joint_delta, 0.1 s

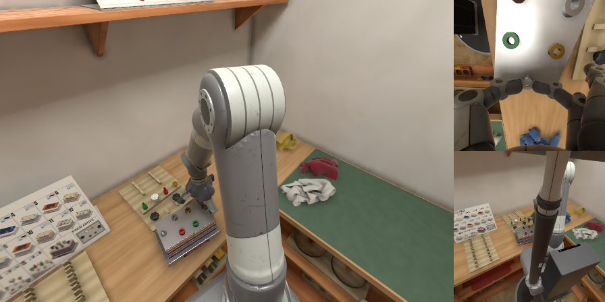R joints 21 17 12 131 -16 38 -24, 445 -71 1001, -1 0 -100, 99 17 -1, 14, tips 0 -23 158, 30 101 174, 0 15 160, -30 99 174. Torso joints 841. Base. Head -35 41. Camera 10 109 1719, 62 -43 -66, -57 -82 0

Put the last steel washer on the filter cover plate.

R499505499501500492504486t500504498i500500500m500495498
